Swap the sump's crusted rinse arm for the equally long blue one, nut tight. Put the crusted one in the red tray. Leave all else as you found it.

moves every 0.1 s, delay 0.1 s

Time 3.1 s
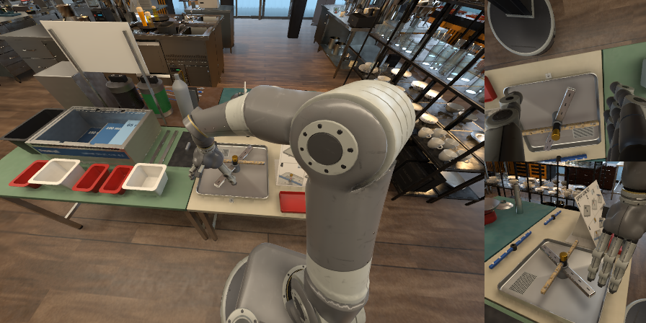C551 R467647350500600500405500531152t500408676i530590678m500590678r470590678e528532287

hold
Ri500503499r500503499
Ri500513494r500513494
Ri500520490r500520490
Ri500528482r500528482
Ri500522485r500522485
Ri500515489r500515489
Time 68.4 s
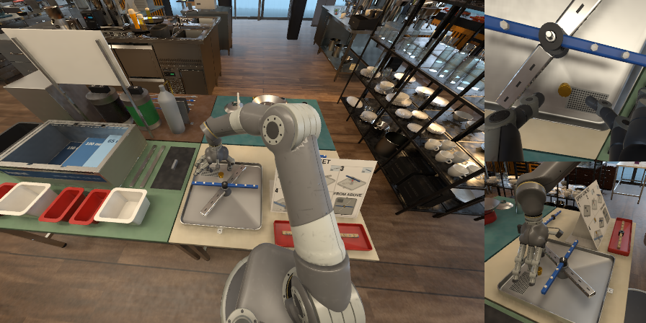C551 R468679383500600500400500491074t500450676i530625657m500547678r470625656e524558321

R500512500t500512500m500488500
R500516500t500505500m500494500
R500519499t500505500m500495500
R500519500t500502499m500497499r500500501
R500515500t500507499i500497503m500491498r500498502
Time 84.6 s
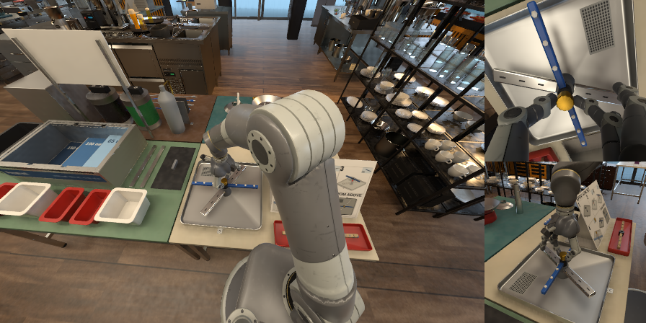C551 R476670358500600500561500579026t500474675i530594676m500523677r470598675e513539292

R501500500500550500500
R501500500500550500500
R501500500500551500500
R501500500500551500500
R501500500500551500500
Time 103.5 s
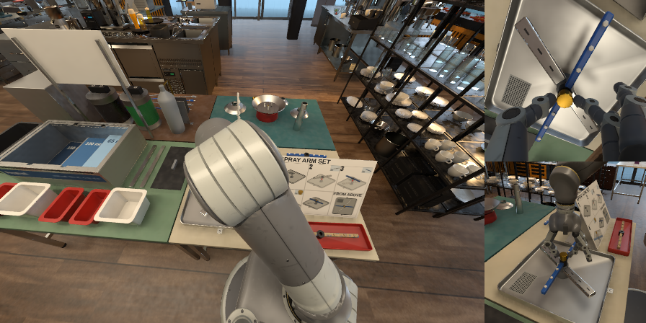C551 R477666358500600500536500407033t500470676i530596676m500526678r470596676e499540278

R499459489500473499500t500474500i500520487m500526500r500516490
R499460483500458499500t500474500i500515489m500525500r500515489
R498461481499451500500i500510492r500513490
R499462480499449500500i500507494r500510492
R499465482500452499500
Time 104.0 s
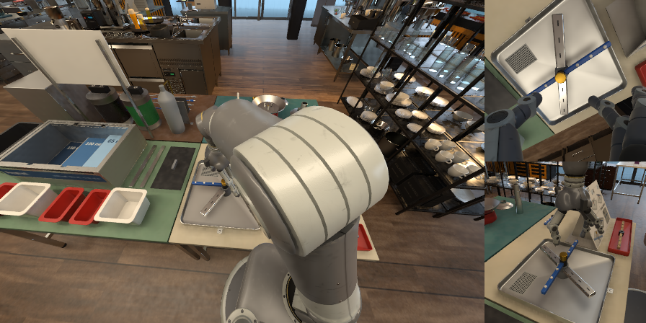C551 R476643350499600500587501450095t500440676i530621660m500558678r470621660e516529269

R498470483500458499500i500503498r500502498
R498479488499470500500
R499487493499482500500r500501499
R500494497499492500500
R500498499
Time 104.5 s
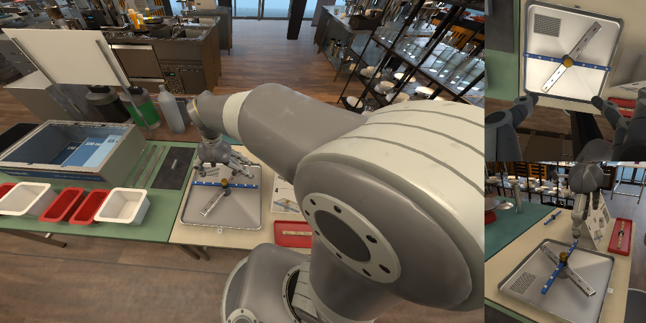C551 R475631343499600500600501508099t500437676i530625657m500560678r470624657e524526265

hold
hold
hold
hold
hold
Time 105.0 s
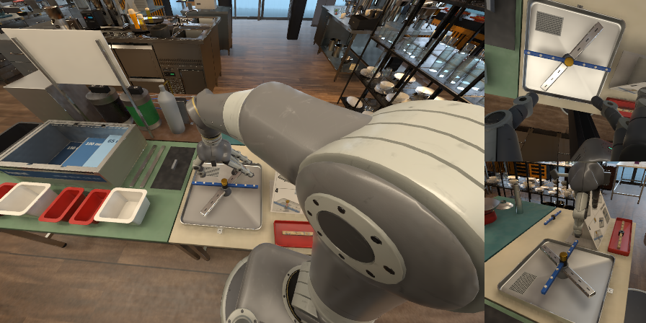C551 R475631343500600500600500508099t500437676i530625657m500560678r470624657e524527265

hold
hold
hold
hold
hold
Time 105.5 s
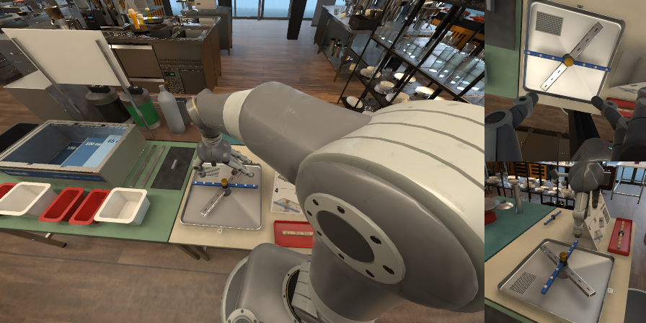C551 R475631343500600500600500508099t500437676i530625657m500560678r470624657e524527265

done
